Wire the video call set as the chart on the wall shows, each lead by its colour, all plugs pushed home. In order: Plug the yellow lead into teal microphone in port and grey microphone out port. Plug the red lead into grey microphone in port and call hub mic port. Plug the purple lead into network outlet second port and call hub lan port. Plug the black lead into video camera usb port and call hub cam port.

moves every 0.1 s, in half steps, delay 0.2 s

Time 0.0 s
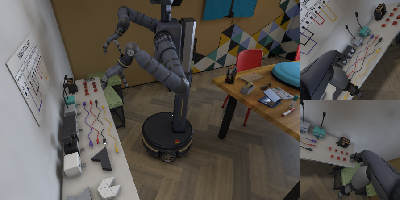C535 R430603553500600500400500502096t515488623i521606624m504606625r487607622l472604602e446548633 L451613448500600500600500498096t515512623i521394624m504394625r487393622l472396602e538613444

hold
B500500502
B500500508
B500500516
B500500524
L503500497 B500500531
B500500539
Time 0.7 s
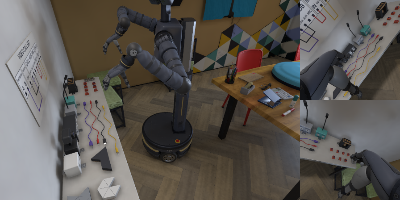C535 R431603549500600500400500497096t515488623i521606624m504606625r487607622l472604602e443548629 L456613445500600500600500503096t515512623i521394624m504394625r487393622l472396602e543613444

R502500499 B500500546
B500500552
B500500557
B500500563
L503500501 B500500568
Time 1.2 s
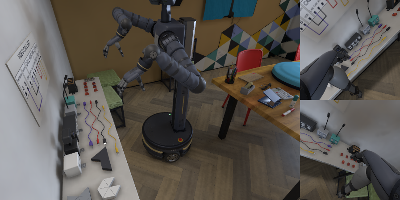C535 R437603530500600500402500480096t515488623i521606624m504606625r487607622l472604602e435548611 L481613432500600500598500520096t515512623i521394624m504394625r487393622l472396602e566613447

R502500499 B500500572
B500500576
B500500579
B500500581
B500500583
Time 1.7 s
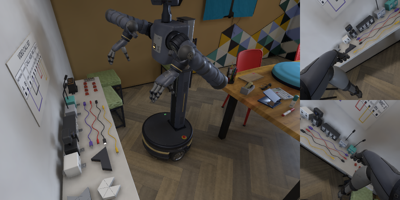C535 R455603501500600500413500451096t515488623i521606624m504606625r487607622l472604602e428548581 L527613421500600500587500549096t515512623i521394624m504394625r487393622l472396602e599614460

B500500584
L502498500 B500500584
B500500583
B500500581
B500500579
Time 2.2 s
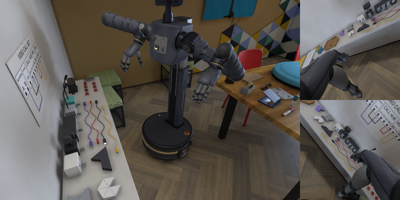C535 R479603480500600500430500428096t515488623i521606624m504606625r487607622l472604602e431548547 L570613424500600500570500572096t515512623i521394624m504394625r487393622l472396602e632614484

L498500502 B500500577
B500500573
B500500568
B500500563
B500500558
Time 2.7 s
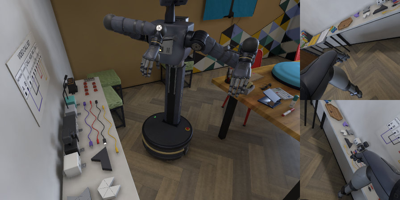C535 R507603467500600500453500412096t515488623i521606624m504606625r487607622l472604602e443548518 L611613439500600500547500588096t515512623i521394624m504394625r487393622l472396602e653614514

B500500552
L498498499 B500500546
R497498501 B500500539
B500500532
L497500501 B500500524
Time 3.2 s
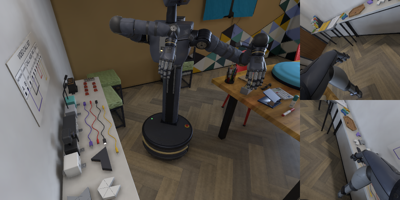C535 R528603464500600500471500404096t515488623i521606624m504606625r487607622l472604602e455548501 L635613454500600500529500596096t515512623i521394624m504394625r487393622l472396602e662613536

B500500516
R497500501 L497500498 B500500508
B502500503
B510500503
B521500505
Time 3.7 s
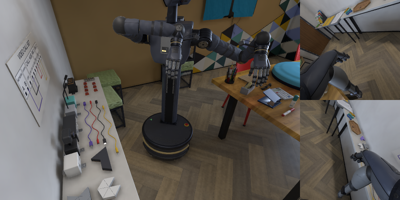C535 R534602463500600500476500403096t515488623i521606624m504606625r487607622l472604602e459547496 L641613460500600500524500597096t515512623i521394624m504394625r487393622l472396602e664613543

B531500508
B540500510
B549501513
B557501515
R499502497 B562501516
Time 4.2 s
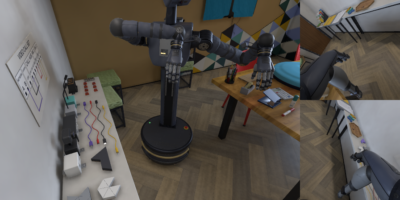C535 R533602446500600500479500402096t515488623i521606624m504606625r487607622l472604602e457547476 L640613445500600500521500598096t515512623i521394624m504394625r487393622l472396602e661613529

B565501516
B567501517
B567501517
B565501517
B562501516
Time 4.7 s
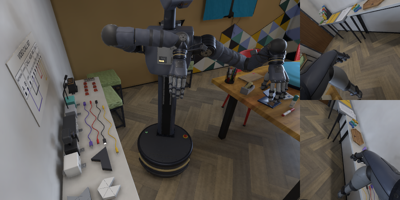C535 R533603410500600500485500401096t515488623i521606624m504606625r487607622l472604602e456548437 L640613417500600500515500599096t515512623i521394624m504394625r487393622l472396602e656613503

B557501514
B549501512
B541501510
B532500507
B522500505
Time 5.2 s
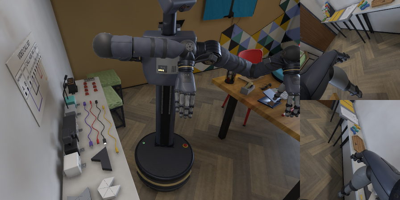C535 R536603382500600500491500400096t515488623i521606624m504606625r487607622l472604602e457548404 L642613394500600500510500600096t515512623i521394624m504394625r487393622l472396602e653613481

B511500503
B503500499
B500500491
B499500481
B500500470
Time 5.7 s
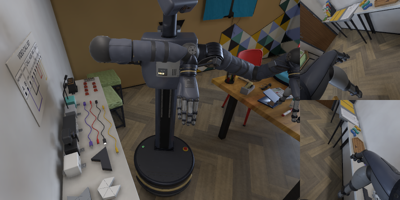C535 R535603376500600500490500400096t515488623i521606624m504606625r487607622l472604602e457548398 L642613389500600500510500600096t515512623i521394624m504394625r487393622l472396602e653613474

L497500495 B500500460
R497500498 B500500452
L497498500 B500500445
R498498503 B500500439
L497500501 B500500432
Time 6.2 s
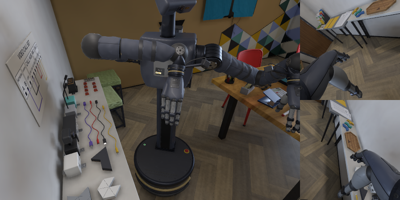C535 R518603376500600500475500403096t515488623i521606624m504606625r487607622l472604602e444548410 L625613371500600500525500597096t515512623i521394624m504394625r487393622l472396602e649613454

L497500498 B500500427
B500500423
R497500501 B500500421
B500500419
B500500419
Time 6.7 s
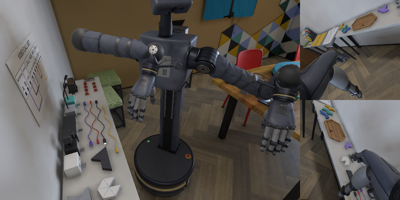C535 R488603382500600500449500414096t515488623i521606624m504606625r487607622l472604602e426548435 L589613348500600500551500586096t515512623i521394624m504394625r487393622l472396602e636613421

B500500420
B500500422
B500500425
B500500429
B500500435
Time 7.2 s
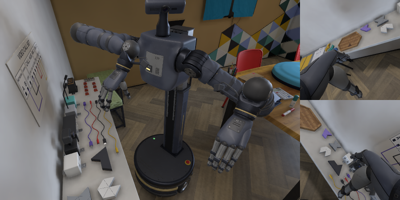C535 R459603397500600500426500432096t515488623i521606624m504606625r487607622l472604602e415548466 L546613335500600500574500568096t515512623i521394624m504394625r487393622l472396602e612613391

B500500442
L502500500 B500500449
B500500457
B500500466
R501500498 B500500476
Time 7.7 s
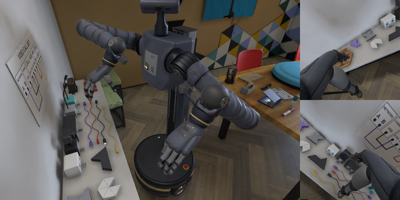C535 R441603413500600500414500449096t515488623i521606624m504606625r487607622l472604602e413548490 L513613334500600500586500550096t515512623i521394624m504394625r487393622l472396602e590613375

L504500499 B500500485
hold
hold
B500500500
E491502
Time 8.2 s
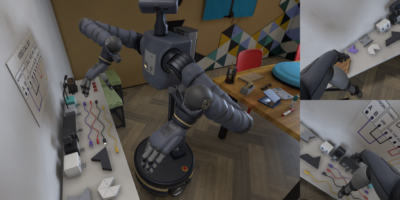C535 R438603417500600500411500454096t515488623i521606624m504606625r487607622l472604602e414548495 L506613334500600500589500546096t515512623i521394624m504394625r487393622l472396602e584613372

E469506
E437511
E403517
E376522
E359525
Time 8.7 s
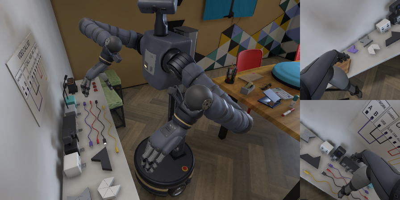C535 R438603417500600500411500454096t515488623i521606624m504606625r487607622l472604602e414548495 L506613334500600500589500546096t515512623i521394624m504394625r487393622l472396602e584613372

E356526
E366524
E388520
E420515
hold
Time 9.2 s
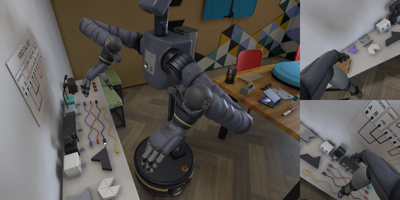C535 R438603417500600500411500454096t515488623i521606624m504606625r487607622l472604602e414548495 L506613334500600500589500546096t515512623i521394624m504394625r487393622l472396602e584613372

hold
hold
hold
hold
hold
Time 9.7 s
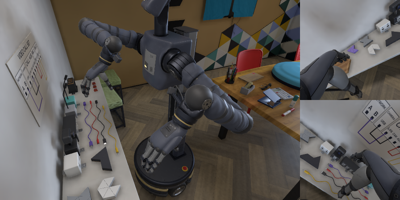C535 R438603417500600500411500454096t515488623i521606624m504606625r487607622l472604602e414548495 L506613334500600500589500546096t515512623i521394624m504394625r487393622l472396602e584613372

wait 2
R504502501499500496500
R510508500498502491500
R518514501497504485500e497504504
R526518501496506477500e495506505
R535520500496508469500e493508507
R545522500495510460500e490512508
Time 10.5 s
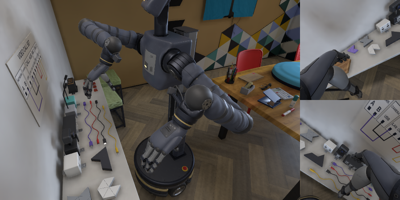C535 R442605417511599498410509456096t515488623i521606624m504606625r487607622l472604602e413549496 L506613334500600500589500546096t515512623i521394624m504394625r487393622l472396602e584613372

R555522502495514452500e490514510
R565518502494520444500e488518512
R571514501495524438500e490518510
R577506500496530432500e490518512
R580498498499536429500e487520516
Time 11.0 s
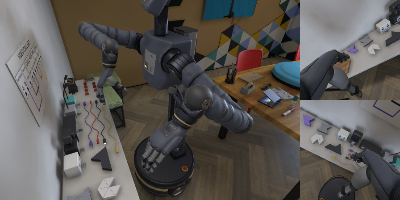C535 R462610416558580486420553471096t515488623i521606624m504606625r487607622l472604602e410553498 L506613334500600500589500546096t515512623i521394624m504394625r487393622l472396602e584613372

R578488494504542423500e490520510
R571480491509548420500e489516514
R563474487513554419500e492514513
R552470481519558418500e492514511
R539468477526562415500e494510509
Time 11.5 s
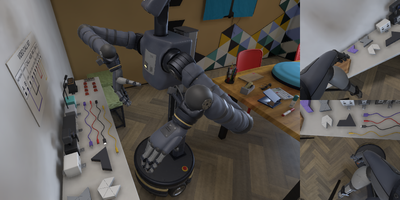C535 R481604413585532458464593499096t515488623i521606624m504606625r487607622l472604602e407557501 L506613334500600500589500546096t515512623i521394624m504394625r487393622l472396602e584613372

R522470471530566414500e494510511
R504476468534570413500e494510511
R486482467539572412500e494510511
R468494466543576410500
R449508466545578411500
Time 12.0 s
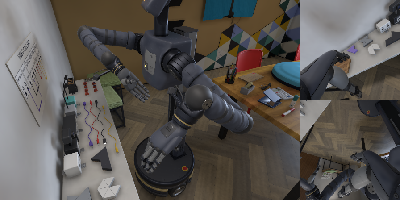C535 R484596403551492414550584522096t515488623i521606624m504606625r487607622l472604602e406559504 L506613334500600500589500546096t515512623i521394624m504394625r487393622l472396602e584613372

R434522472547580411500
R422536482547582411500
R412550494545584413500e496506511
R405566507542588416500e496508509
R402576523539590422500e496506509
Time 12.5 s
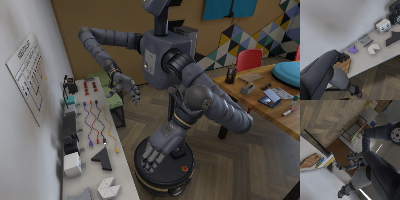C535 R463604397479523405598512481096t515488623i521606624m504606625r487607622l472604602e405561507 L506613334500600500589500546096t515512623i521394624m504394625r487393622l472396602e584613372

R403584541535592429500e496504509
R406586558532594435500e496504509
R413588575529594442500e496504509
R421584589527594452500e497502508
R429578601525592462500e500502502
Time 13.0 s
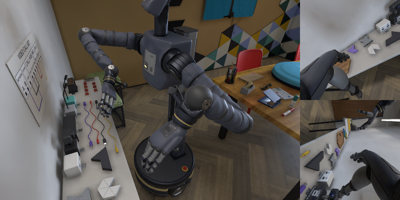C535 R436629411448574457542477412096t515488623i521606624m504606625r487607622l472604602e404563510 L506613334500600500589500546096t515512623i521394624m504394625r487393622l472396602e584613372

R437570608522590469500e500500502
R448560615520584479500e499502504
R456548616519580487500e500502502
R465536613520574493500e500502500
R472524609518566499500e500502502
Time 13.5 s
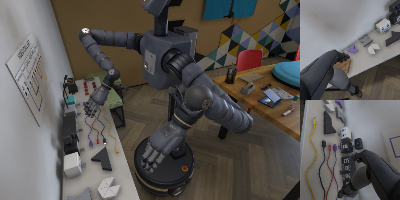C535 R420648443459590513459495409096t515488623i521606624m504606625r487607622l472604602e403564512 L506613334500600500589500546096t515512623i521394624m504394625r487393622l472396602e584613372

R479516602517558505500e497502504
R483508592515552507500e500500502
R489502583515544509500
R491498572512538510500e500502500
R493496558510530510500e500498498
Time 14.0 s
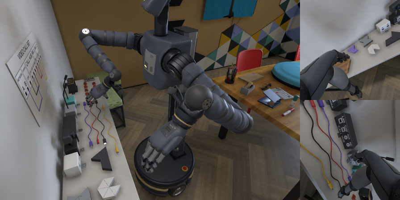C535 R415652471472585545418503443096t515488623i521606624m504606625r487607622l472604602e402565514 L506613334500600500589500546096t515512623i521394624m504394625r487393622l472396602e584613372

R496492546510522510500
R498494534509516508500
R500496522505512505500
R500498512
hold
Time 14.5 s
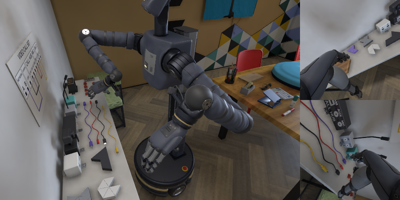C535 R414650484476579556408500461096t515488623i521606624m504606625r487607622l472604602e402566514 L506613334500600500589500546096t515512623i521394624m504394625r487393622l472396602e584613372

hold
hold
R500492498e501490494 L500494500e500494500
R500478500e501476494 L500480500e500480500
R500468500e500466498 L500466500e500466500
R500466502e500466498 L500464502e500464500
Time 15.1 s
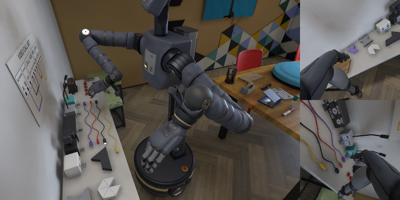C535 R414649484476579557408500462096t515488623i521606624m504606625r487607622l472604602e402563514 L506612334500600500589500546096t515512623i521394624m504394625r487393622l472396602e584611372

R500474502e500474498 L500474502e500472500
hold
hold
hold
L500498500
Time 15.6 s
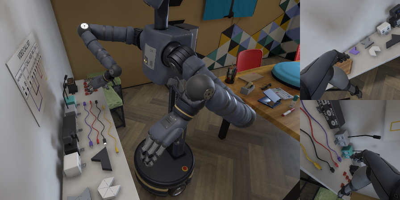C535 R414643484476579557408500461096t515488623i521606624m504606625r487607622l472604602e402558514 L506606334500600500589500546096t515512623i521394624m504394625r487393622l472396602e584606372

hold
hold
Li499500500m500510500r500504501
Li497500500m500534493r500524499l501512505
Li495500500m501555471r501558481l505543504
Li495500500m502549457r502560455l507563481
